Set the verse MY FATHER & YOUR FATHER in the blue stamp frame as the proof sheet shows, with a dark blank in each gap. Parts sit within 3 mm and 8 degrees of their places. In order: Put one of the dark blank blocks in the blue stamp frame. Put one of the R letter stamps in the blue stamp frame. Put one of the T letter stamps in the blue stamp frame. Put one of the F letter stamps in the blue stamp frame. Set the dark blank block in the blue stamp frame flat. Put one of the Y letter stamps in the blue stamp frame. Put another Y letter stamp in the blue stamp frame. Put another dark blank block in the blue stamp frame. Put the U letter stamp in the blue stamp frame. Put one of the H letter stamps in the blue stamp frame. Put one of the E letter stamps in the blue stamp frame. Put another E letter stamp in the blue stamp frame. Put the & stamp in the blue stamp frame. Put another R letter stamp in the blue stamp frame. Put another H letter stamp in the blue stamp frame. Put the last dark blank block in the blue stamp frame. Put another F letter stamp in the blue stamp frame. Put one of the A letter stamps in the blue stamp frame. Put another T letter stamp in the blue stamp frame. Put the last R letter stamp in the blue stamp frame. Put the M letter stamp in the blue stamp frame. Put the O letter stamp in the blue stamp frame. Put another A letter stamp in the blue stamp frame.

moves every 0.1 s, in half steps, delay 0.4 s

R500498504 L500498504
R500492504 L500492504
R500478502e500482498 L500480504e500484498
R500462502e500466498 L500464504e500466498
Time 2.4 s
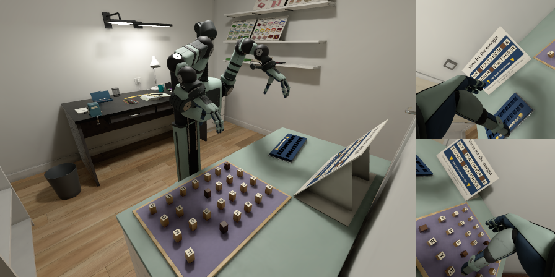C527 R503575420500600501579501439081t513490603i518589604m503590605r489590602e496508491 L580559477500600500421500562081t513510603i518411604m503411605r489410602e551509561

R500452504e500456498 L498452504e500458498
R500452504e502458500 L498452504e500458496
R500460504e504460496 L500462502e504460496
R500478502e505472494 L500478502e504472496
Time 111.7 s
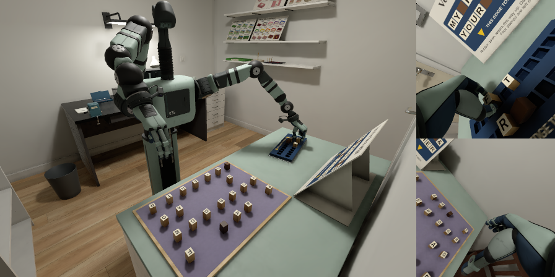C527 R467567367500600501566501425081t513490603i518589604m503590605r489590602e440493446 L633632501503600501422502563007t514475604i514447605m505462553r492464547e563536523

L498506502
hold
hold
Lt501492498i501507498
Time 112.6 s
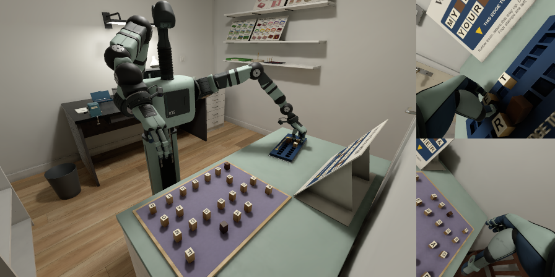C527 R467567367500600501566501425081t513490603i518589604m503590605r489590602e440493446 L632634501503600500422502563007t513475604i513447605m505462553r492464547e564538523

L498488502t500504500i500497500
L496476500
L492460499504500496500i500499500m500500501r500501501
L486452498509500493500i500499500m500501505r500501504
L472460495515500488500t499501500i500499500m500500505r500501504
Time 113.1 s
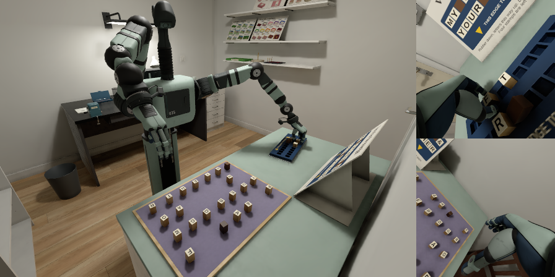C527 R468567367500600501566501425081t513490603i518589604m503590605r489590602e440493446 L633634502503600501422502563011t514477604i513445605m505462553r492464547e564538523

L462476494524498485500i500498500m500501503r500501505
L458488495528498481500m500500502r500501504
L458496495529498479500m500499503r500501504
L458498497529500479500m500499503
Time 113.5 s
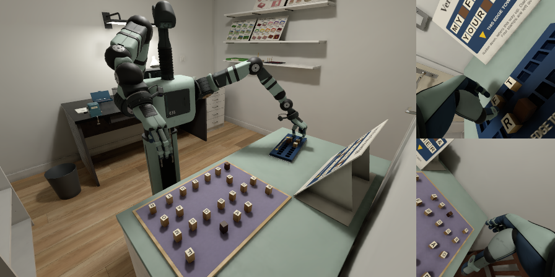C527 R467567367500600501566501425081t513490603i518589604m503590605r489590602e440493446 L631627501507600505422502563014t513480604i513443605m505463556r492465549e561531521

L458500497526500481500m500500502
L468500496522500486500r500500501
L476502497515500490500m500500501
Lm500500501
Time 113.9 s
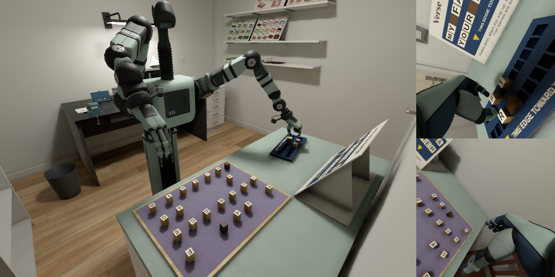C527 R467567366500600501566501425081t513490603i518589604m503590605r489590602e440493446 L623625501520595524422501562016t513480604i513441605m505463560r492466554e554523509

hold
hold
hold
hold
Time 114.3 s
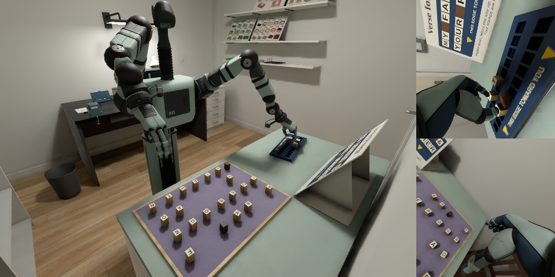C527 R467567366500600501566501425081t513490603i518589604m503590605r489590602e440493446 L618625501529588537422500562016t513480604i513441605m505463561r492466555e549522498

L496498500
hold
hold
hold
L498508500502498500500
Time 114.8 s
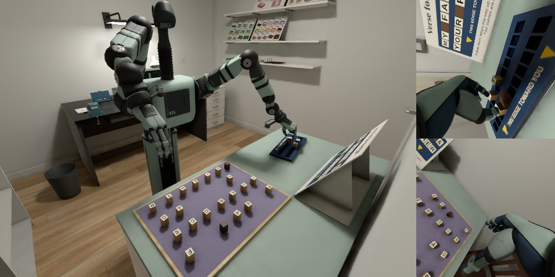C527 R467567367500600501566501425081t513490603i518589604m503590605r489590602e440493446 L618625501529588537422500562016t513480604i513441605m505463562r492466556e548522497

L500520500
L500528500
L500530500
L498526502
L496520502
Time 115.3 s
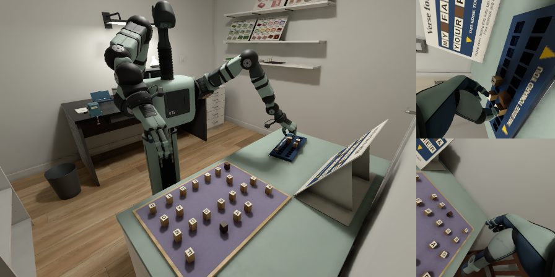C527 R467567367500600501566501425081t513490603i518589604m503590605r489590602e440493446 L618626501529588537421500562016t513480604i513441605m505463562r492466556e549522497

L498512500t500497500i500503500
L498504500t500500501i500500501
L498500502t500496500i500503500
Lt500501500i500499500
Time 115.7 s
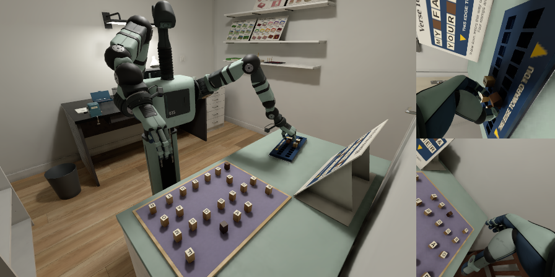C527 R467567366500600501566501425081t513490603i518589604m503590605r489590602e440493446 L618631500528588538421499561016t513480604i513441605m505463562r492466556e551527495

Lt500499500i500502500
Lt500496500i500505500
Lt500496500i500505500
Lt500496500i500505500
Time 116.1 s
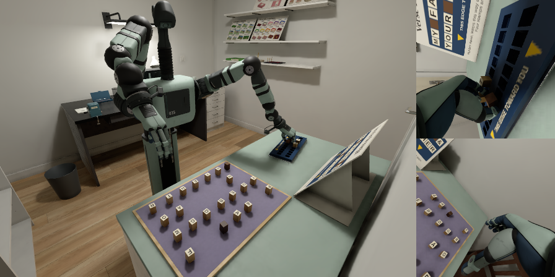C527 R467567366500600501566501425081t513490603i518589604m503590605r489590602e440493446 L618634500529588538421499561013t513478604i513442605m505463562r492466556e552529495

Lt500497499i500505499
Lt501490497i502511496m500500498r500500498
Lt502484495i503516494m500500497
Lr500500497
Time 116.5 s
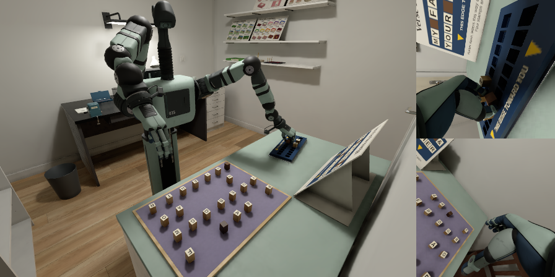C527 R467567366500600501566501425081t513490603i518589604m503590605r489590602e440493446 L618634501529588538421499561009t513476604i513445606m505463562r492466556e552529495

Lt501483495i502515495m500500497
Lr500500498
Lm500500497r500500498
L498498500
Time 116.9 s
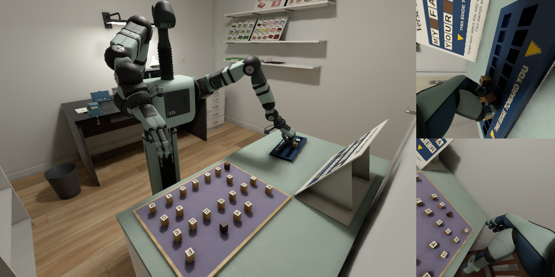C527 R467567366500600501566501425081t513490603i518589604m503590605r489590602e440493446 L618634501529588538421499561007t513475604i514448605m505463560r492466554e552529495

L496492498t502485495m500500498r500500498
L494482495m500500498r500500498
L494470495
L494464495t502486496i502514495m500500498r500499498
L496470500491500507500
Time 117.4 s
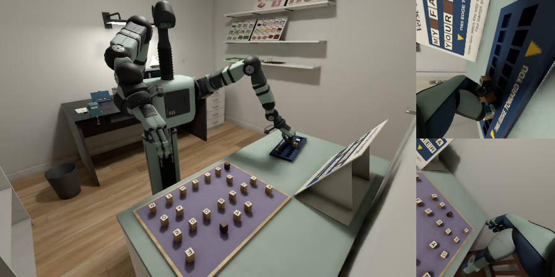C527 R467567366500600501566501425081t513490603i518589604m503590605r489590602e440493446 L618634501529588538421499561007t512474604i513447605m505463556r492466551e552529495

L498478502482500514500m500499499
L501486506474498519500r500499499
L503488506471500523500
L503492508469500523500i502513495
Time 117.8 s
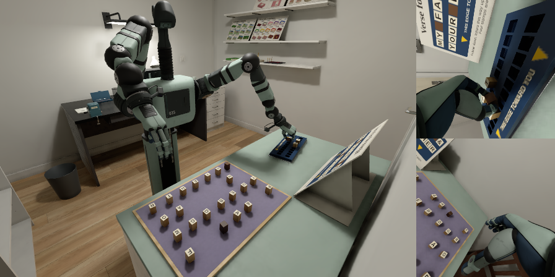C527 R467567366500600501566501425081t513490603i518589604m503590605r489590602e440493446 L617629499529588538421499562007t513474604i513447605m506463554r492466549e549525495

L503494508469500523500
L503496508469500525500
L505496509469500525500t502485495i502515495
L505498511469498525500t502484495
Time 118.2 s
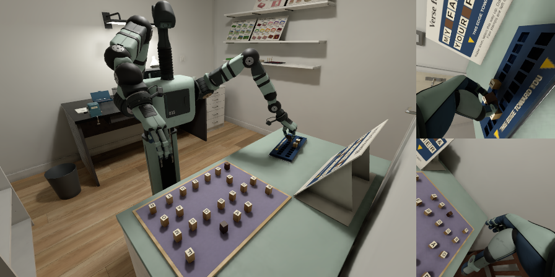C527 R467567367500600501566501425081t513490603i518589604m503590605r489590602e440493446 L617626500516596522421499561007t513475604i513447605m506462553r492464547e552521507

L505500513469498525500
L507500511467500522500i502516494
L507500509467500522500
L505500509469500523500
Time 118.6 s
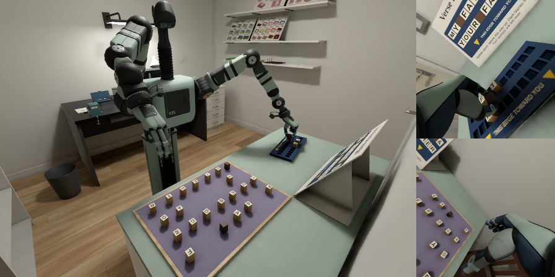C527 R467567367500600501566501425081t513490603i518589604m503590605r489590602e440493446 L618625500499600501421499561007t513475604i514447605m506462553r492464547e557523522

L505500511471500523500
L503500508473500521500
L503500506476498517500
L499498506485498510500
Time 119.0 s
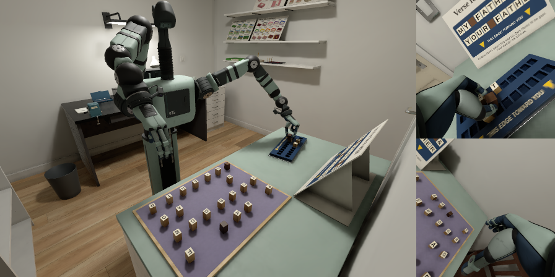C527 R467567367500600501566501425081t513490603i518589604m503590605r489590602e440493446 L619625502484597481421499561007t513474604i513447605m506462553r492464547e561532536

hold
hold
hold
L496504498496498502500
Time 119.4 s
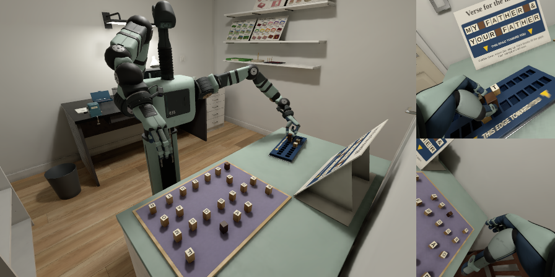C527 R467567367500600501566501425081t513490603i518589604m503590605r489590602e440493446 L620625503468586460421499561007t513474604i513447605m506462553r492464547e562544547

L496510500492498503500
L496516504494498501500
L496516502
L496510500
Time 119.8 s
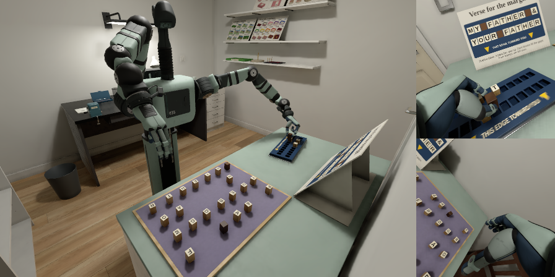C527 R467567367500600501566501425081t513490603i518589604m503590605r489590602e440493446 L620625504467584458421499561007t513474604i513447605m506462553r492464547e562545549

L496506500
hold
hold
hold
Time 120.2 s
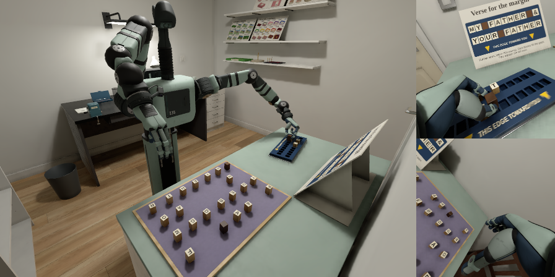C527 R468567367500600501566501425081t513490603i518589604m503590605r489590602e440493446 L620628504466582454420500560007t513474604i513447605m506462553r492464547e563549550

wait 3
L498498500
L498502500
L498506502
L496508502
L496506500
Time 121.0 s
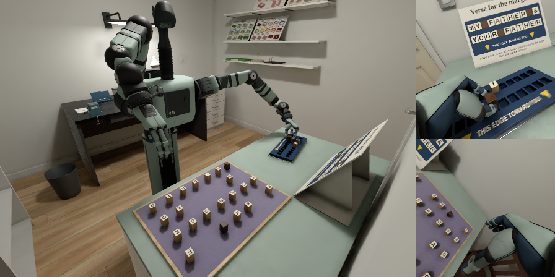C527 R467567367500600501566501425081t513490603i518589604m503590605r489590602e440493446 L620630503466582454420500560007t513474604i513447605m506462553r492464547e563550550

L496506500
L498506500
L498506500
L496506500
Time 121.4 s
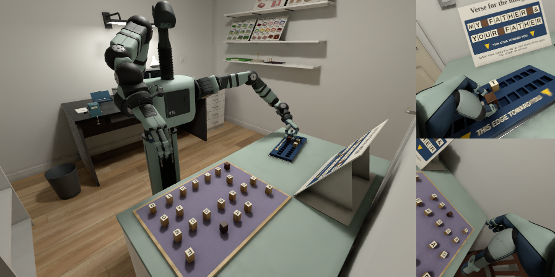C527 R467567367500600501566501425081t513490603i518589604m503590605r489590602e440493446 L620631504466582454420500560007t513474604i513447605m506462553r492464547e563551550

L496506500
L496504500
hold
hold
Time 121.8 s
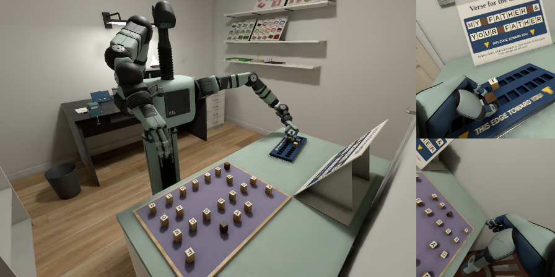C527 R467567367500600501566501425081t513490603i518589604m503590605r489590602e440493446 L620633503466582454420500560007t513474604i513447605m506462553r492464547e563553550

L498500502t501492498i501508498
Lt500501500i500501500
Li500499500
L496500500
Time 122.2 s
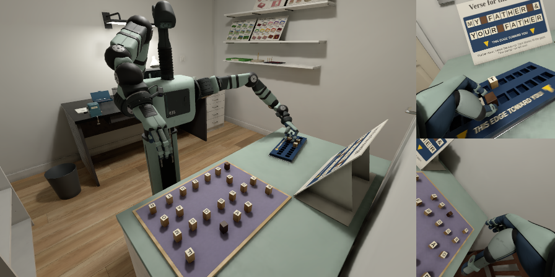C527 R467567367500600501566501425081t513490603i518589604m503590605r489590602e440493446 L620634503466582454420500560007t513474604i513447605m506462553r492464547e563554550

L496498500t499501500i500499500
L496494500i500499500
L496484500t499504500i500496500
L496472498t500504500
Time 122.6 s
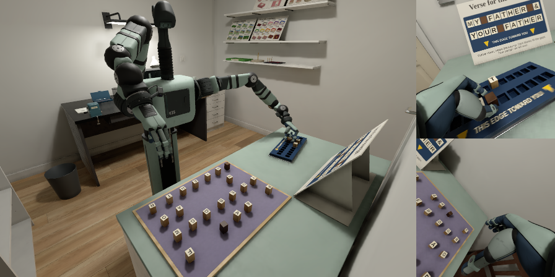C527 R467567367500600501566501425081t513490603i518589604m503590605r489590602e440493446 L620634504466582454420501560009t514476604i513446605m506462553r492464547e563554550

L489458491m500501502r500501502
L483452486m500501505r500501504
L487464490r500502505e489468511
Lm500500505r500501505e487492527
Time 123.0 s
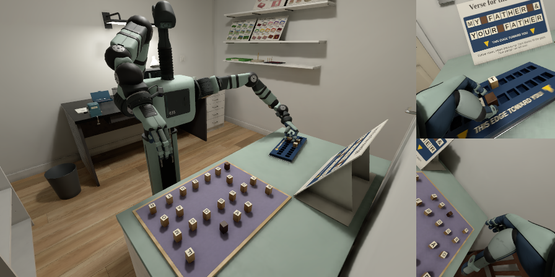C527 R468567367500600501566501425081t513490603i518589604m503590605r489590602e440493446 L620633504466582454420500560012t513477604i513444605m506462553r492464547e563553550

Lm500500505r500501504e488508533
L496498500r500500503e491510529
Le488512531
Le488516531
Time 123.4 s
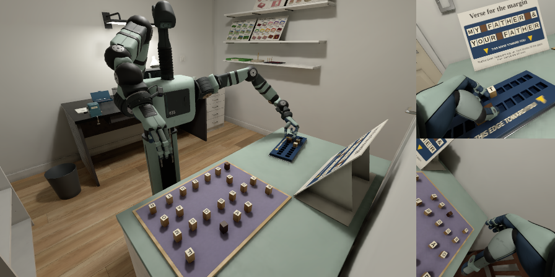C527 R467567367500600501566501425081t513490603i518589604m503590605r489590602e440493446 L618626502467582454420501560016t513480604i513441605m506463556r492465550e562545550

Le491520527
Le491522525
Le491524523
Le494526519
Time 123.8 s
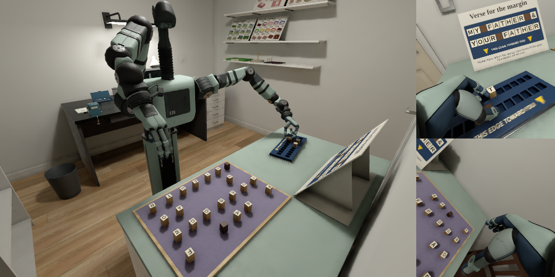C527 R468567367500600501566501425081t513490603i518589604m503590605r489590602e440493446 L618625502467582454420501560016t513480604i513441605m506463562r492466555e559547557

L496498500e494524515
Le494528515
L496498502502502498500e497526510
Le499522510
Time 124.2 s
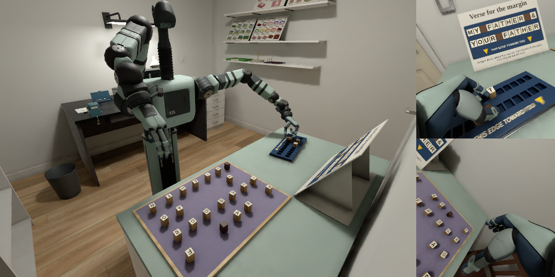C527 R467567367500600501566501425081t513490603i518589604m503590605r489590602e440493446 L618625501467582454420501560016t513480604i513441605m506463562r492466555e557551563

L496496502500500500500
Le500514502
L480488484502500498500t500503500i500497500
L455476457505502494500
